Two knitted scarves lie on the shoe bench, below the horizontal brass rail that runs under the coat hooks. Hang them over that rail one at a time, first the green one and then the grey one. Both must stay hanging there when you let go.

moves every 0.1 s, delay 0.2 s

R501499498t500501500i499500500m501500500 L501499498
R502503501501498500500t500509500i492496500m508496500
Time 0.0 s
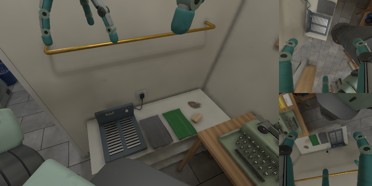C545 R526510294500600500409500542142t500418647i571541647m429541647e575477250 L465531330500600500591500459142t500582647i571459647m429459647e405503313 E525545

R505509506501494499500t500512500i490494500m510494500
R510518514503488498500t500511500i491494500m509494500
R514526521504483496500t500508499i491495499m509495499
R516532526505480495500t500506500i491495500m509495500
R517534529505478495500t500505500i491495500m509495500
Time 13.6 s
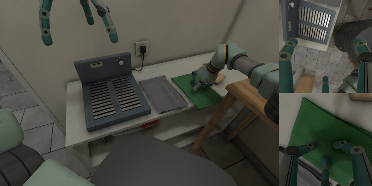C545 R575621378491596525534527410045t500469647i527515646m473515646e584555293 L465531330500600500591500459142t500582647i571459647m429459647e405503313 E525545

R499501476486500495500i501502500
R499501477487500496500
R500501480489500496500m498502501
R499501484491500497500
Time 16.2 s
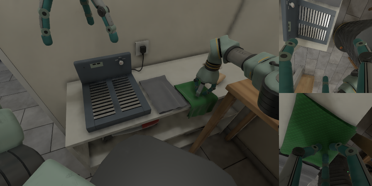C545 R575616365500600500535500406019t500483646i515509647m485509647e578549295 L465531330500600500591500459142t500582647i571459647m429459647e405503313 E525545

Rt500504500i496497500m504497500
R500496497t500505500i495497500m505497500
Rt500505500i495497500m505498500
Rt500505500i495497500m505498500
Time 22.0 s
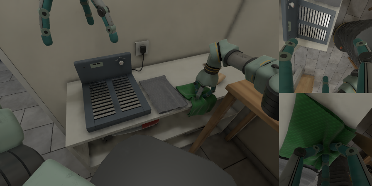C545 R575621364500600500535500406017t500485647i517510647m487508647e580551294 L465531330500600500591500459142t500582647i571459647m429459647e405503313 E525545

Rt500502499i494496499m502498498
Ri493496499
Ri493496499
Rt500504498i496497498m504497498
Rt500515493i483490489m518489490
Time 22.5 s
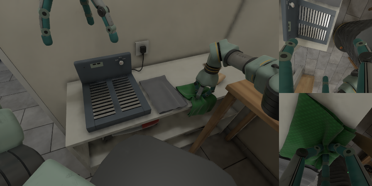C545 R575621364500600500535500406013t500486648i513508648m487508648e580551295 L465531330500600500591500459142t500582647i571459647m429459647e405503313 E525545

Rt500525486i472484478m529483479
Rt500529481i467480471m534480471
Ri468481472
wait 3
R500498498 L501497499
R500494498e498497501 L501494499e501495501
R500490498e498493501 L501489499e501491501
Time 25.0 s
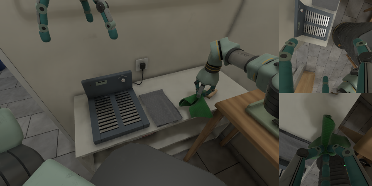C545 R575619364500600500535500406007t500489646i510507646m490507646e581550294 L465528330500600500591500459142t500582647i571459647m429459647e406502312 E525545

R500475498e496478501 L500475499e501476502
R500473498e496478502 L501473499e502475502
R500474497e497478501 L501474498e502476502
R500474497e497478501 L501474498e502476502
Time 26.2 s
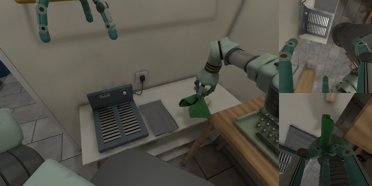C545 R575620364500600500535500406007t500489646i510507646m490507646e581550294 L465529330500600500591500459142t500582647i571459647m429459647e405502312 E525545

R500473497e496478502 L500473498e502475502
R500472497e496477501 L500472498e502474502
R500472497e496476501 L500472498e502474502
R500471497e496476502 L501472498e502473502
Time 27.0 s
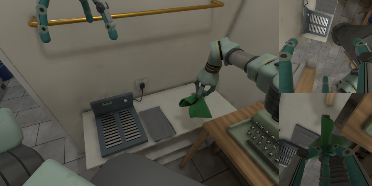C545 R575620364500600500535500406007t500489646i510507646m490507646e581550294 L465529330500600500591500459142t500582647i571459647m429459647e405502312 E525545

R500472497e495477502 L501473498e502474502
R500472497e495477502 L500472498e502474502
R500472497e495477502 L500472498e502474502
R500473497e495477502 L500473498e502474502
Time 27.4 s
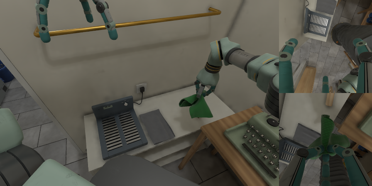C545 R575620364500600500535500406007t500489646i510507646m490507646e581550294 L465529330500600500591500459142t500582647i571459647m429459647e405502312 E525545

R501474497e496478502 L501474498e502475502
R500475497e495479502 L501475498e501476503
R500478497e495481502 L501478498e501478505
R500482497e495484502 L501482498e500482504
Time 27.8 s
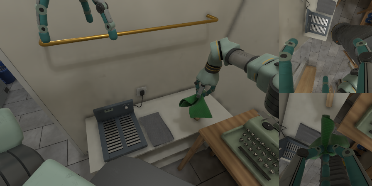C545 R575620364500600500535500406007t500489646i510507646m490507646e581550294 L465529330500600500591500459142t500582647i571459647m429459647e405502312 E525545

R500487497e495489502 L500486498e501487503
R500491497 L500491498e502492502
hold
hold
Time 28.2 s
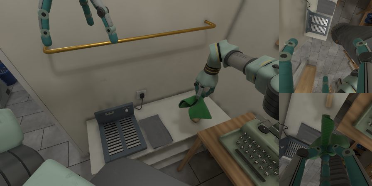C545 R575622364500600500535500406007t500489646i510507646m490507646e581551294 L465531330500600500591500459142t500582647i571459647m429459647e405503313 E525545

R501497497
hold
L501497498
hold
hold
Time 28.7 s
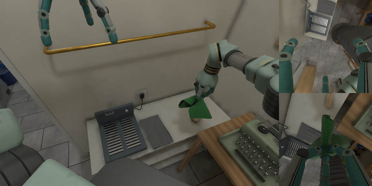C545 R575622364500600500535500406007t500489646i510507646m490507646e581551294 L465531330500600500591500459142t500582647i571459647m429459647e405503313 E525545

hold
R498490497503500501500
R495481498506500502500
R490467499510500503500
R486457499513500505500
R481448500516500506500
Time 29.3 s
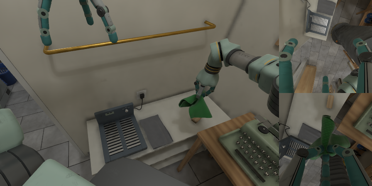C545 R574618364499600504535504407007t500489646i510506646m490507646e586547291 L465531330500600500591500459142t500582647i571459647m429459647e405503312 E525545

R477442502518500507500m532480473
R473440503519500507500
R470441504520500508500
R468442505520500508500
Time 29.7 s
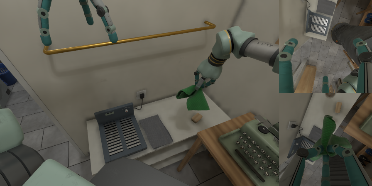C545 R567601366492597522534524409007t500489646i510506646m490507646e596536285 L465530330500600500591500459142t500582647i571459647m429459647e405503313 E525545

R467444505520500508500i469482474
R465444506519500508500
R464446506519499508500
R462447506520499508500
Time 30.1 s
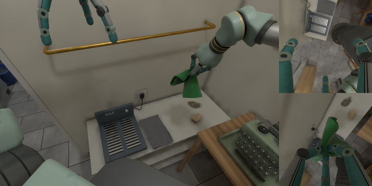C545 R556582369484588544531547417007t500489647i510505646m490506646e600529280 L465530330500600500591500459142t500582647i571459647m429459647e405503313 E525545

R461449506520500507500
R460449507520500507500
R458451507520500507500
R457452508520499508500
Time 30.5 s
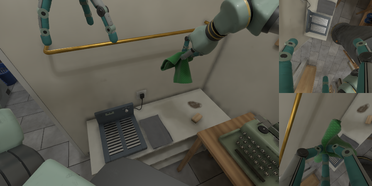C545 R543564372477574563526567431006t500488647i510505646m490506646e599525279 L465530330500600500591500459142t500582647i571459647m429459647e405503313 E525545

R457454508520500508500
R459458507518500507500
R463463506517500506500
R471470504513499505500
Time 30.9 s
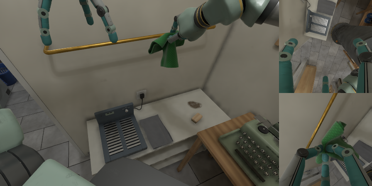C545 R528547376471556578520583448006t500488647i510505645m490505645e594522282 L465530330500600500591500459142t500582647i571459647m429459647e405503313 E525545

R480478503510500504500
R489487501
R496494499503500501500
hold
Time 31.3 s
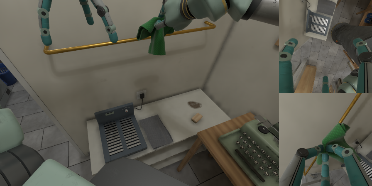C545 R518537379468542585515591461006t500488647i510504645m490505645e590522284 L465530330500600500591500459142t500582647i571459647m429459647e405503313 E525545

hold
hold
hold
hold
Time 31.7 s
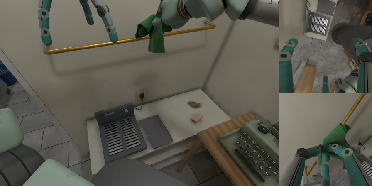C545 R517537379468541586515591462006t500488647i510504645m490505645e590522284 L465530330500600500591500459142t500582647i571459647m429459647e405503313 E525545

R501499499
hold
hold
hold
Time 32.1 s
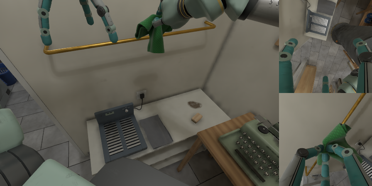C545 R517537379468541586515591462006t500488647i510504645m490505645e590522284 L465530330500600500591500459142t500582647i571459647m429459647e405503313 E525545

R501498498
hold
hold
hold
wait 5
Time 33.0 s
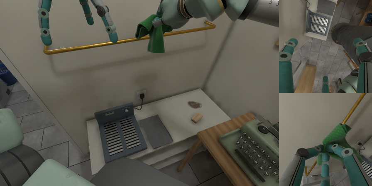C545 R517537379468541586515591462006t500488647i510504645m490505645e590522284 L465530330500600500591500459142t500582647i571459647m429459647e405503313 E525545

R498498506
R494498516
R489498530
R486497539
R484497545
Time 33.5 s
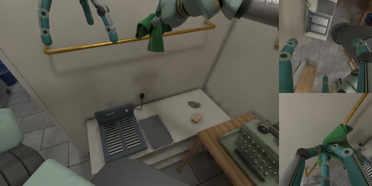C545 R515537384468541585515591462006t500488647i510504645m490505645e585523287 L465530330500600500591500459142t500582647i571459647m429459647e405503313 E525545

R484497547
R485501544
R487506539
R490514530500501500500
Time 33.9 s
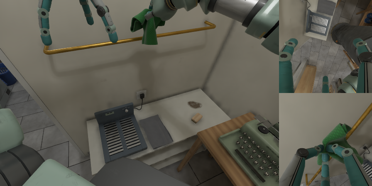C545 R510536400468541585515591461006t500488647i510504645m490505645e568527293 L465530330500600500591500459142t500582647i571459647m429459647e405503312 E525545

R493521523499501500500
R495527514498501499500
R497530508497500499500
R499530502495500498500
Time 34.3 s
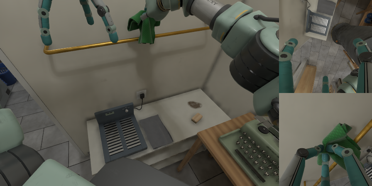C545 R506543411468543584515590460006t500488647i510504645m490505645e552533297 L466530330500600500591500459142t500582647i571459647m429459647e406503313 E525545

R501529497494501498500
R501526494494501497500
R502522493495501498500
R502514493496500499500
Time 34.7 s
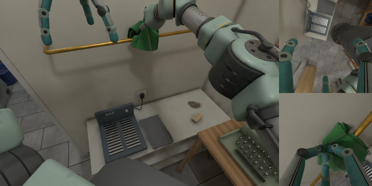C545 R506554412470549582517587454006t500488647i510504645m490505645e547537297 L466530330500600500591500459142t500582647i571459647m429459647e406503312 E525545

hold
hold
hold
hold
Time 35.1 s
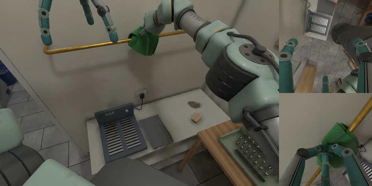C545 R506558411470553580518585451006t500488647i510504645m490505645e546538298 L466530330500600500591500459142t500582647i571459647m429459647e405503313 E525545

hold
hold
hold
hold
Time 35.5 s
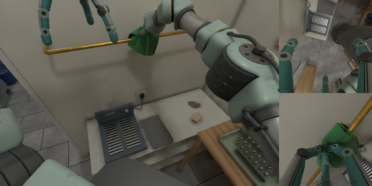C545 R506558411470553580518585450006t500488647i510504645m490505645e546538298 L466530330500600500591500459142t500582647i571459647m429459647e405503313 E525545

hold
hold
hold
hold
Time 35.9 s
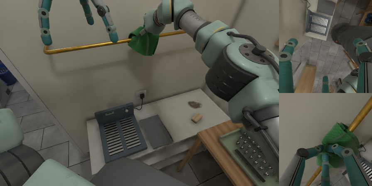C545 R506558411470553580518585451006t500488647i510504645m490505645e546538298 L466530330500600500591500459142t500582647i571459647m429459647e405503313 E525545

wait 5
Rt500527482i470484475m530483475 Lt500495500i495503500m505503500
R501498495t500516489i481490486m519489486 Lt500488500i489506500m511506500
Rt500495497i502502497m498501497 Lt500488500i490506500m510506500
R501497494t500483499i516510501m484509501 Lt500490500i491505500m509505500
R501496494t500482500i518512502m483511502 Lt500494500i490506500m510506500
R502496493t500484501i518512502m483511502 Lt500495500i490506500m510506500
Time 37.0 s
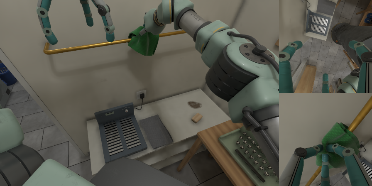C545 R506558411470553580518585450017t500481645i514507644m486507644e546538298 L466530330500600500591500459122t500569647i560466647m440466647e405503313 E525545

R502495493t500494501i507505501m493505501 Lt500495500i491505500m509505500
R503494491t500499500i501501500m499501500 Lt500494500i490506500m510506500
R505490487t500502500 Lt500493500i490506500m510506500
R508486481 Lt500492500i490506500m510506500
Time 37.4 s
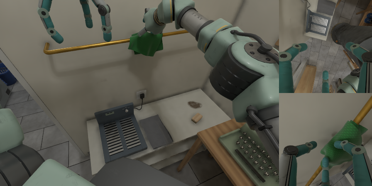C545 R506556410470553580518585451049t500467647i529517647m472516647e549537297 L466530330500600500591500459100t500562647i548472647m452472647e405503313 E525545

R513481473 Lt500491500i490506500m510506500
R520478466 L502500498t500491500i490506500m510506500
R530480460499500500500 L505506500t500491500i489506500m511506500
R539485457499499499500 L509515504500499500500t500490500i491505500m509505500
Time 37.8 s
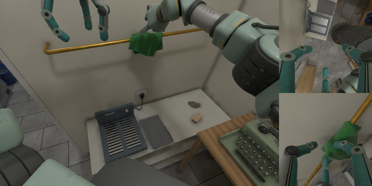C545 R510551403471552580518585451046t500469647i527516647m473516646e563532295 L466530330500600500591500459074t500551647i536479647m464479647e406503312 E525545

R546490456498499499500 L516528510500498500500t500488500i495503500m505503500
R550493456 L521539515501497500500t500488500i497502500m503502500
R552494456498500500500 L526548518501496500500t500498499i497501499m503501499
R553494456498500500500 L529553519501496500500t500493498i489506496m511506496
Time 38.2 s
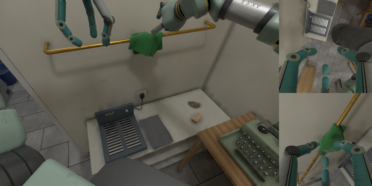C545 R524547390471553579519585450046t500469647i527516647m473516646e585526288 L470539333500600500592500460053t500538647i528484647m472484647e408508318 E525545

R553494456498500499500 L530555518500496500500t500496500i499500500m501500500
R553494456498499499500 L530556517500497500500t500494499i495503498m505503498
R553494455498499499500 L530556517501496500500t500488497i489507496m511507496
R552493456 L530556517501496500500t500499500i504498501m496498501
